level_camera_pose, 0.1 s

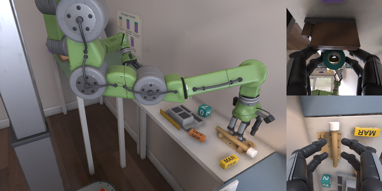R 370 493 599, 18 98 10, -85 21 -49, 31, tips 18 -24 146, 18 23 146, -18 23 146, -18 -23 146. L -51 533 1175, 32 77 -56, 87 1 50, 44, tips 18 30 147, 18 -30 147, -18 -31 147, -18 31 147. Base. Camera 586, 0 49 87, 100 -1 0
R592623400518598510415521451031t500500500i500500500m500500500r500500500 L487633544532577444587501550044t500500500i500500500m500500500r500500500 B500500500

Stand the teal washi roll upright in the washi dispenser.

L487635543532577444586501550044m500513497r500487497
